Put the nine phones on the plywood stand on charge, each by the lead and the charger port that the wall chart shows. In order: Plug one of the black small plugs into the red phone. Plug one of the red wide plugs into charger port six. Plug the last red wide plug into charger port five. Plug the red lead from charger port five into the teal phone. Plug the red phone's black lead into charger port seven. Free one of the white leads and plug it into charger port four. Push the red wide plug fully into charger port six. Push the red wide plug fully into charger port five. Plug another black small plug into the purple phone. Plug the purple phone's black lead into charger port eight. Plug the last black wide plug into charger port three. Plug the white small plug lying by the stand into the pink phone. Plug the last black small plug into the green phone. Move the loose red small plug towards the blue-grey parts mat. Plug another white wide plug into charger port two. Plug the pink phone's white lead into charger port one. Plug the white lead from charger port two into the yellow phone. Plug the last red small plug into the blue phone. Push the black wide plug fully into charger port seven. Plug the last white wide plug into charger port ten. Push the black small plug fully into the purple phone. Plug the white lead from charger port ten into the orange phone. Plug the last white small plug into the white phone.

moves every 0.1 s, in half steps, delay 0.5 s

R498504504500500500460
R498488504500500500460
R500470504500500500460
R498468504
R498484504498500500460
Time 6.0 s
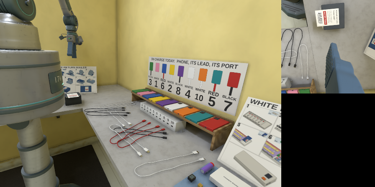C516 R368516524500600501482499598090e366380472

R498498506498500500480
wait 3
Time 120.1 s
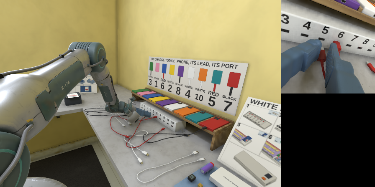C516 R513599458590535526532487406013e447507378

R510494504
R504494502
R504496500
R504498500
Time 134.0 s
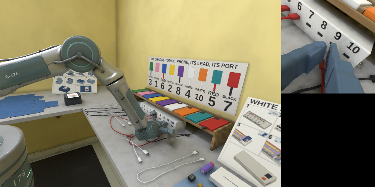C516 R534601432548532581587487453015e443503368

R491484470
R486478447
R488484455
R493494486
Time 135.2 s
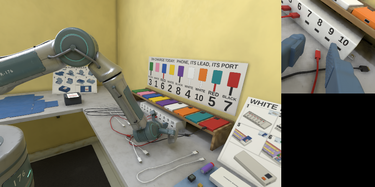C516 R533597424548532581587486453040e442499363

R505516530502482500500
R508522536500478502500
R507518534500480500500
R501518520500486500500
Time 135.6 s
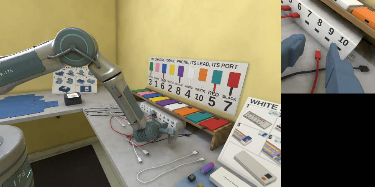C516 R533597424548532581587486453040e442499363

R498520508
R496516502
R496512502
R494510502
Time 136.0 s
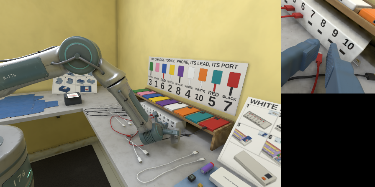C516 R534600429539532586592487463016e444505364

R496508502
hold
hold
R494508502498500500497
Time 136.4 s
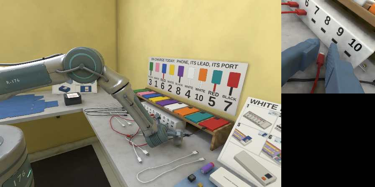C516 R535603431534532588594488468016e446511364

R494508502498500498494
hold
hold
R498506500500500500497
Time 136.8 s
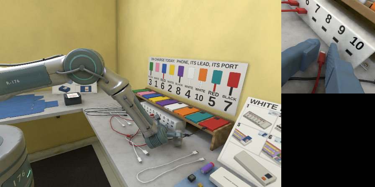C516 R535604431534532589594488468016e447512364

hold
hold
hold
R498500500
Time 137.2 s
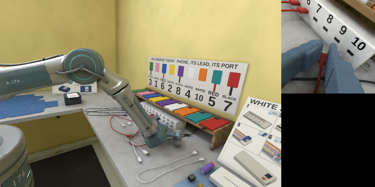C516 R534604431534532589594487469011e447512365

R498492500
R498482500
R496474502
R496480502
hold
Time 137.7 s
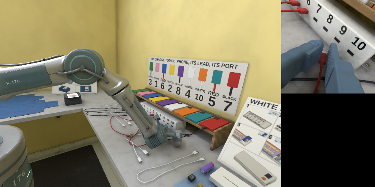C516 R534604431534532589594488469010e447512365

hold
hold
hold
hold
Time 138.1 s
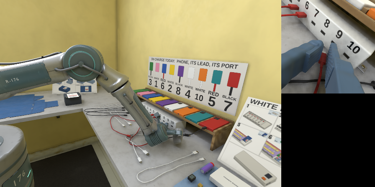C516 R535601431534532588594487468010e446509364

R496500500
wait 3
R481484487500508500500
R469466473500518500500
R479450465502528498500
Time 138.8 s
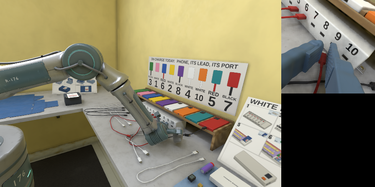C516 R535600431534532589594487469010e446508364

R499452466502534498500
R517454467502538498500
R527452467502540498500
R533454469502538498500
R537456472500538498500
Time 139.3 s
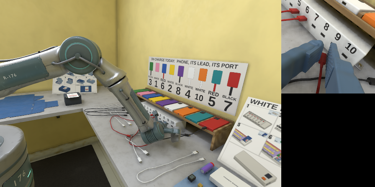C516 R532597428539532586592487463010e443501363

R543460478500540498500
R549462488500538498500
R548476504500530498500
R543488514500522498500
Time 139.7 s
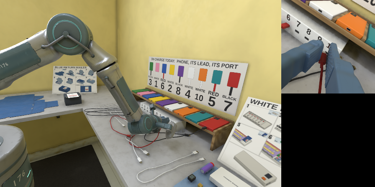C516 R535587420561530574579487440010e437489364

R525498513500514498500
hold
hold
hold
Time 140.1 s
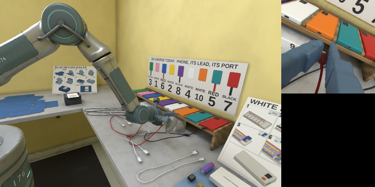C516 R544579415578529555560487421010e433484368

hold
hold
R498500504
R500500504502500498500
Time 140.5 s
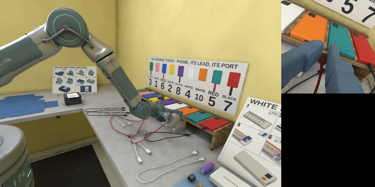C516 R550577417584528547552486415010e433485372

R522498511512498493500
R549494518525498485500
R565494521531498479500
R563492521531498477500
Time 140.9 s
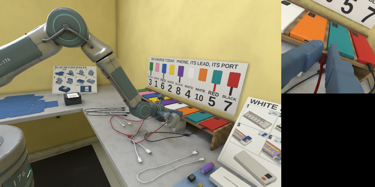C516 R550577417584528547551486415010e433485372

R539496514523498485500
R512502507
R496504502502500496500
R496506502
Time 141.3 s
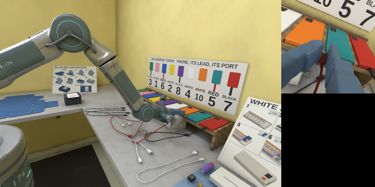C516 R556576419585520549551491415010e436491372

hold
R496506504
hold
hold
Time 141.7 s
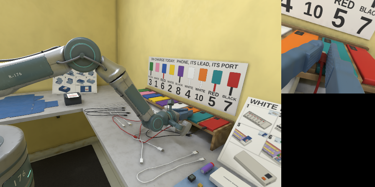C516 R565576421585503552552499415010e442504372

R496504504
R496502504500500500503
hold
hold
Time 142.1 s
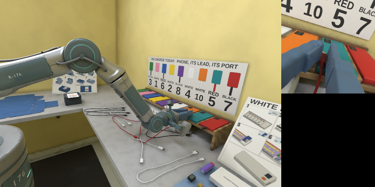C516 R565576421586502552552499414010e442504372

R494502502
R492504500
R492506500498500500497
R492510500
hold
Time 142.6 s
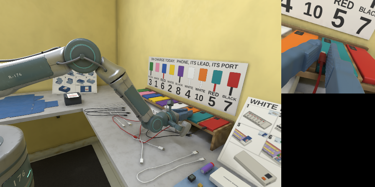C516 R565576421586502552552499414013e442505372

hold
hold
hold
R498508504
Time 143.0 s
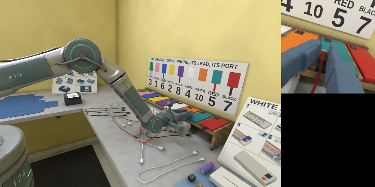C516 R565577421586503552552499414013e442504372

R500508506500500502494
R500506506
R500502506
R498496504
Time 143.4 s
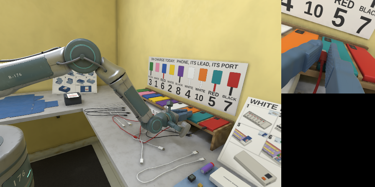C516 R564577421586502552552499414011e443505372

R496490500
R483490479
R468496459498500502500
R464504450496498506500
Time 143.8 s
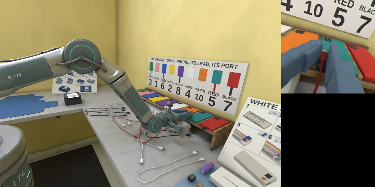C516 R565577421586503552552499414011e443505372

R470512457496498508500
R481522471496500506500
R491524482
R496516494
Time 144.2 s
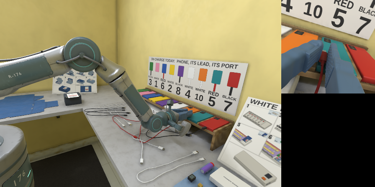C516 R564576420586503551551499414010e442503372

R498506500
hold
hold
R502500504492500506500
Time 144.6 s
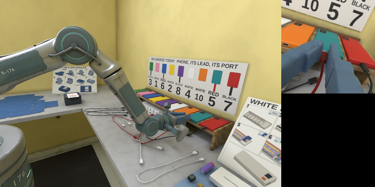C516 R558578410585508552552499415010e441498367

R508502504484502511500
R510502504479502515500
R508502506481502513500
R506502506488502509500
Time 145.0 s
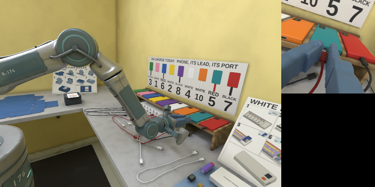C516 R559580409585509551552499414010e441499366

R504500506
R502500504
R500500504
R500500506
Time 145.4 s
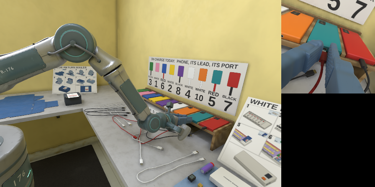C516 R561581410585520549551493414010e440496366

R502500506
R500498506
R500496506
R502496506
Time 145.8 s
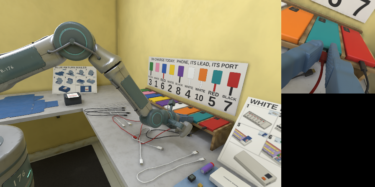C516 R562581410584525548551492414010e439495367

R504496508
R506496508
R508496508
R508498508
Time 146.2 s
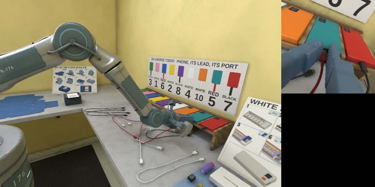C516 R562581411584525548551492414010e439495367

hold
R506498508
hold
hold
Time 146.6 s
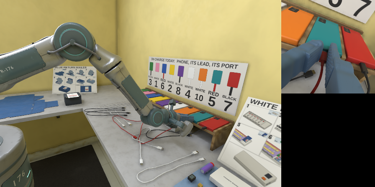C516 R563580411584525548551492414010e439495368

R502498504502500496510
R500498502502500496504
R500498500
R498498500
R492494498
R486492493502500498511
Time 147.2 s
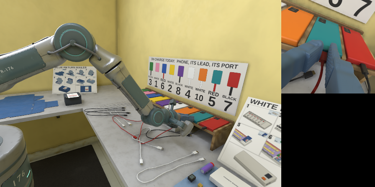C516 R563580411584526548551492414010e440495368

R480488491508496490500
R480484491515494483500
R480486491519494477500
R480486493519494477500
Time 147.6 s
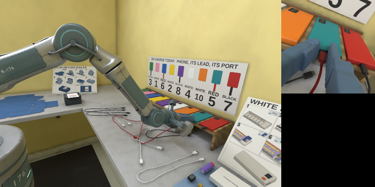C516 R563580411584524548551492414014e440495368

R486494495513496485500
hold
R496498502
hold
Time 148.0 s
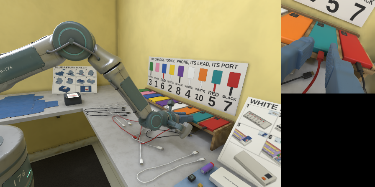C516 R561578409585517551552493415025e440495366

R496500502498500500487
R492504506494500506500
R488508507491500512500
R492514508494502510500
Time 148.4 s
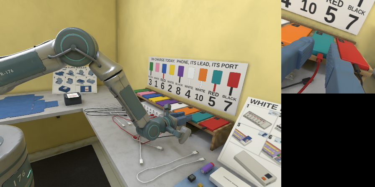C516 R559576408584503554554495416025e442499364

R498518504
R500520504498500502500
R498512504
R498504506
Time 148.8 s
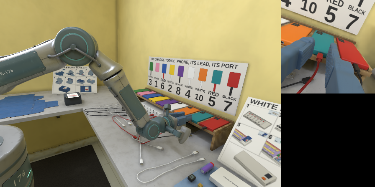C516 R558576408584505554554494416018e441498364

hold
hold
R496500504
R496500504500500500494
